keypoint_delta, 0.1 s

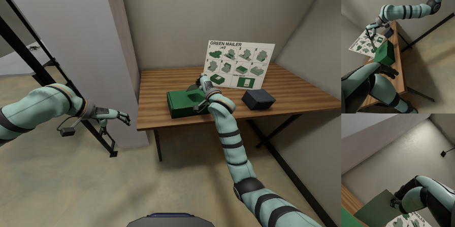R 133 308 485, -15 56 81, -10 -83 55, 0, tips 13 35 103, 17 41 105, 4 44 105. L -215 374 268, 0 100 0, -87 0 -50, 80, tips 13 7 104, 18 -86 105, 3 -85 105. Base. Head 0 34. Camera 1279, 0 73 68, 100 0 0

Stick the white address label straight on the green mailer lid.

R501501501t503519491i498480488m500495497 L500500500504500502496500498t500500500i500500500m500500500 B500500500
